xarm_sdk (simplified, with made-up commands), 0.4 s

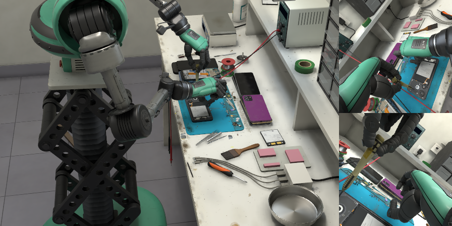R 429 51 816, 61 12 -79, 77 16 62, 16, tips 17 25 106, 17 68 107, 6 44 74, -10 41 66, -21 39 60. L 362 143 892, 4 -3 -100, -82 56 -5, 5, tips 16 -38 124, 24 -57 125, 6 -58 124, -10 -43 56, -22 -42 51. Base. Camera 75 -1509 1888, 9 81 -58, 99 -12 -1
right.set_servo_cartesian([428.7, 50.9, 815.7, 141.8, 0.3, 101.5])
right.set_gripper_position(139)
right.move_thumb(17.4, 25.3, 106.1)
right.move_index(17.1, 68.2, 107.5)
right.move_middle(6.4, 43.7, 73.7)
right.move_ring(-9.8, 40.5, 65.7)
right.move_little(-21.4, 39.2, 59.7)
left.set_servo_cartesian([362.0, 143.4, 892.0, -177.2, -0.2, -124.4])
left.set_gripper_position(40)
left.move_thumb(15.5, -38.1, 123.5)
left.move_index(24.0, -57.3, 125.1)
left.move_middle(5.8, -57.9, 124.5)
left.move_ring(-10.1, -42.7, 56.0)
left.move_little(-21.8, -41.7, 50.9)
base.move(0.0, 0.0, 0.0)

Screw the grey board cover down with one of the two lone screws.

right.move_thumb(17.4, 24.8, 106.7)
right.move_index(17.3, 68.3, 107.9)
right.move_middle(6.4, 43.7, 73.8)
right.move_ring(-9.8, 40.6, 65.9)
right.move_little(-21.3, 39.4, 59.5)
left.set_servo_cartesian([361.6, 142.9, 896.7, -177.2, -0.2, -124.4])
left.set_gripper_position(0)
left.move_thumb(15.7, -47.9, 120.7)
left.move_index(22.6, -51.8, 123.4)
left.move_middle(5.8, -52.1, 122.3)
left.move_ring(-10.6, -42.3, 56.5)
left.move_little(-21.2, -41.0, 51.2)
base.move(-0.2, 0.0, 0.0)
